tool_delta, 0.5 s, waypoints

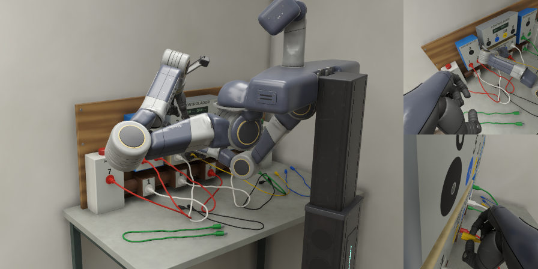R -19 622 1931, -3 86 50, 81 -27 52, 1, tips 17 35 106, 19 57 108, 6 46 62, -10 44 56, -22 43 50. L -59 340 1441, 28 94 20, 52 3 -85, 13, tips 17 -27 106, 17 -67 108, 6 -43 74, -10 -40 66, -21 -39 60. Base. Camera 769, 0 26 97, 100 -1 0

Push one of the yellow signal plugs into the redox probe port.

R506500503500500500499t503515492i503486491m500499501r500499500l500499501 L500500500500500500501t499500500i500499500m500499499r500500500l500500500 B500500500
